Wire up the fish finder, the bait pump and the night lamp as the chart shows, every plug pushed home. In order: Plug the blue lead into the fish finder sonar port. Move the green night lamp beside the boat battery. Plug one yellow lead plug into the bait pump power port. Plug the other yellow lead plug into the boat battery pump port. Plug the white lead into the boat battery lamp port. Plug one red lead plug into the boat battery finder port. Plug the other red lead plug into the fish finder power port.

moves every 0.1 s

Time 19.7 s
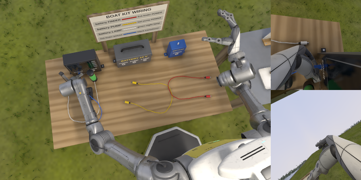C575 R580682367417508555548462579104t509490633i525612635m507613635r489613631e646768328 L409805355541553574561424520002t517464621i519440622m507452567r489453560e457761249

Lt504470486
Lt504470486
Lt503472488i505524484
L501498501t501487496i502512494
L502498499t500501500i500501500
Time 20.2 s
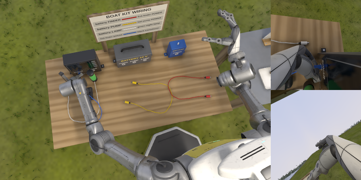C575 R580682367417508555548462579104t509490633i525612635m507613635r489613631e646768328 L409805355541553574561424520003t517465622i519440623m507452567r489453560e457761249

Li500499500
hold
Lt500500499
Lt500501500i500499500
Lt499506500i499494500m500501502r500501502
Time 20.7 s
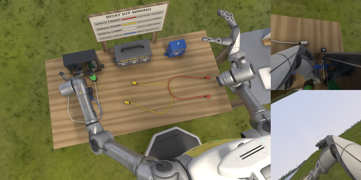C575 R580682367417508555548462579104t509490633i525612635m507613635r489613631e646768328 L409805355542553574561423520006t517467621i519437623m507452567r489453560e457761249

Lt499503501i499494500m500501506r500502505
L498494493t499504500i499492500m500501506r500502505
L493487484501501501500t499506500i499492500m500500507r500501506
L494481477501502506500t499509500i499491500m500500506r500501505
